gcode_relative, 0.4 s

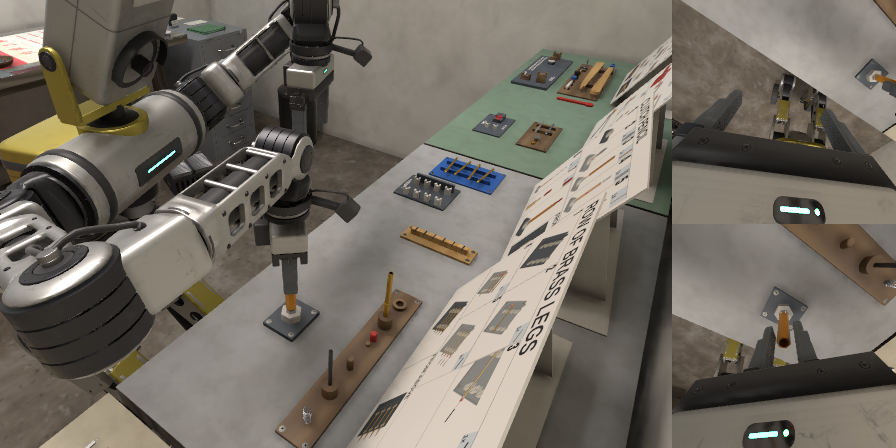R 355 -75 93, 0 0 -100, 41 -91 0, 26. L 305 178 219, 0 0 -100, 0 -100 0, 110. Base. Camera 553 -541 562, -21 78 -59, 96 28 2

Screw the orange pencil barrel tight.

T1 G91 G1 X0.1 Y0.5 Z0.6 A0.1 B0.0 C4.3 S26.2
